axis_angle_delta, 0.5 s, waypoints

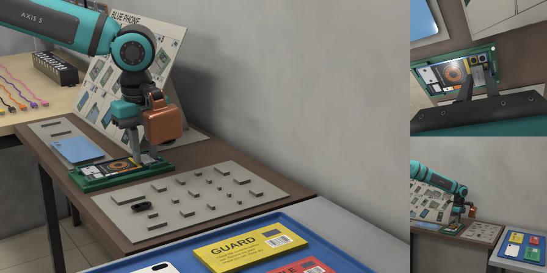R 505 -416 34, 0 0 -100, 96 -27 0, 25. Camera -235 -1386 504, 64 68 -34, 71 -70 -6

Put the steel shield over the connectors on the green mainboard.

position: -0.1 0.0 0.0; gripper: 2.9
